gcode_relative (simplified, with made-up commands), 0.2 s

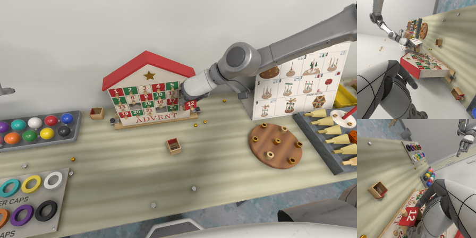R 541 -131 194, 40 6 -91, -14 99 0, 25, tips 14 21 134, 17 77 135, 7 48 68, -11 46 60. L 537 398 340, 68 -10 -72, 12 99 -3, 34, tips 13 -16 134, 16 -85 136, 7 -47 80, -11 -43 71. Base. Camera 128 -12 659, 59 -11 -80, -18 -98 0

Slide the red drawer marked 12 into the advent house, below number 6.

T1 G91 G1 X1.4 Y-0.5 Z-0.2 A0.0 B0.0 C0.0 S10.0
T1 M100 (thumb) 0.0 -0.9 0.0
T2 G91 G1 X0.0 Y0.0 Z0.0 A0.0 B0.0 C0.0 S34.6
